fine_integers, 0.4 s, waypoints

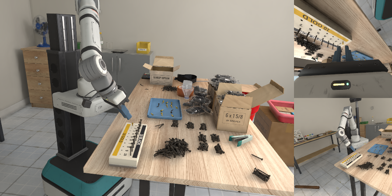R 523 -269 80, 24 49 -84, -93 36 -6, 12. Base. Camera 969 -876 412, -48 81 -33, 85 52 4
52263,-26910,7954,-14968,21327,3719,1240,0,0,0

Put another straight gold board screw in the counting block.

52228,-22325,8987,-18266,21268,1177,1240,-18,1,0
